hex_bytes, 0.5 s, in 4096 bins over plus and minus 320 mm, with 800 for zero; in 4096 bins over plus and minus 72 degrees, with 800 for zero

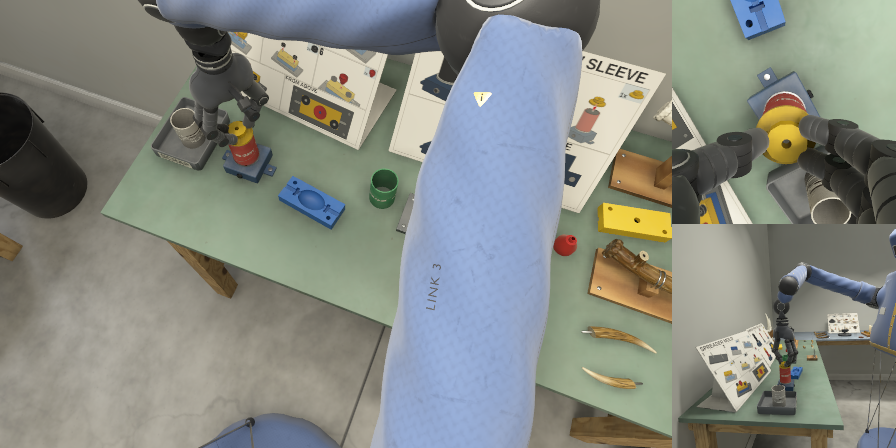R -206 759 537, -1 100 0, -82 -1 -57, 24, tips 0 -24 176, 15 22 177, -15 23 177. Base. Camera 901, -2 92 40, 100 2 0

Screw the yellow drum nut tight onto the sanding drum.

8017FE8038017F5B67F088007EF80980081480C80081280A800800800
